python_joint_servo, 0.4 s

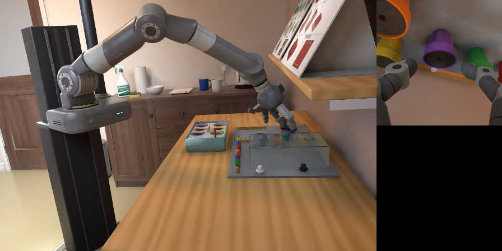R joints -18 59 38 75 -59 34 -82, 655 538 79, 32 39 -87, -81 59 -3, 62, tips 0 -43 176, 30 123 159, 0 42 178, -30 124 157. Torso joints 703. Base. Camera 1184 -564 422, -68 69 -26, 73 68 -9
arm.servo_j([-0.314, 1.034, 0.663, 1.317, -1.035, 0.589, -1.426])
arm.gripper.move(0.062)
arm.move_thumb(0.000, -0.043, 0.176)
arm.move_index(0.030, 0.123, 0.159)
arm.move_middle(0.000, 0.042, 0.178)
arm.move_ring(-0.030, 0.124, 0.157)
torso.move(0.703)
base.move(0.000, 0.000, 0.000)

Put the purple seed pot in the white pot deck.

arm.servo_j([-0.322, 1.050, 0.646, 1.319, -1.041, 0.563, -1.404])
arm.gripper.move(0.055)
arm.move_thumb(0.000, -0.040, 0.176)
arm.move_index(0.030, 0.124, 0.158)
arm.move_middle(0.000, 0.037, 0.178)
arm.move_ring(-0.030, 0.123, 0.158)
